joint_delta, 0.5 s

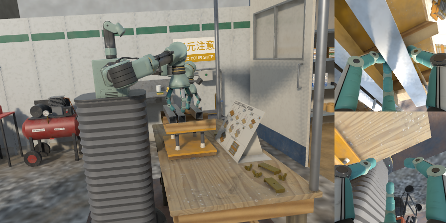R joints 101 82 -86 121 -127 128 -40, 352 -424 313, 0 0 -100, -82 -57 0, 60, tips 0 -38 146, 32 19 147, -33 19 146. L joints 86 13 -86 97 -132 116 48, 467 0 223, 0 3 -100, 100 6 0, 27, tips 0 41 147, 12 -8 143, -3 -9 143. Torso joints 430. Base. Camera 195 -1529 537, 8 97 -21, 99 -10 -7

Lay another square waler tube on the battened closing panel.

R498500499500501496502499t500500500i500500500m500500500 L487498492487491485496501t500502500i501499500m499499500 T501 B500500500
